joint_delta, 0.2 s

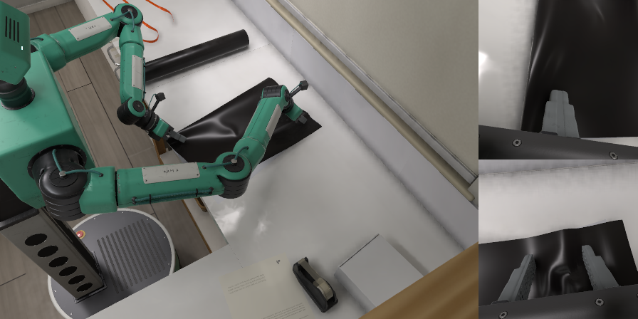R joints 79 18 -90 59 -121 53 42, 858 -109 17, 57 9 -82, 15 -99 0, 59. L joints 80 25 -111 134 -159 80 136, 440 -3 18, 62 -31 -72, 7 -89 45, 0. Torso joints 660. Camera 201 -874 1134, 27 51 -82, 87 -49 -1

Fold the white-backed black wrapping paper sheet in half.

R499495501494507502495492 L499500499497503498499501
